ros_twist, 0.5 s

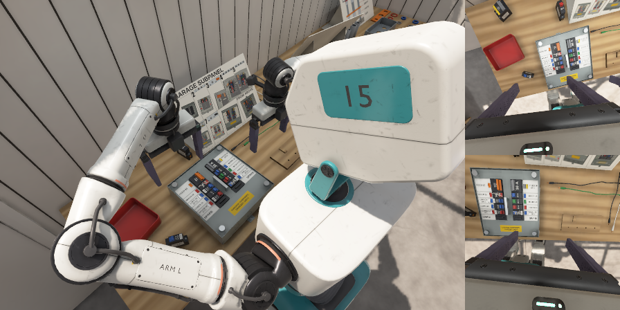R 352 -123 274, 0 0 -100, 0 -100 0, 128. L 397 192 349, 0 0 -100, 0 -100 0, 128. Base. Camera -19 335 946, 47 -38 -80, -64 -77 -1

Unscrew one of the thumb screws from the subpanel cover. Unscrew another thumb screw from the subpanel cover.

right_twist: {linear: {x: 0.000, y: -0.001, z: 0.000}, angular: {x: 0.00, y: 0.00, z: 0.00}}
right_gripper: {position: 0.128}
left_twist: {linear: {x: 0.000, y: -0.001, z: 0.000}, angular: {x: 0.00, y: 0.00, z: 0.00}}
left_gripper: {position: 0.128}
cmd_vel: {linear: {x: 0.000, y: 0.000}, angular: {z: 0.228}}
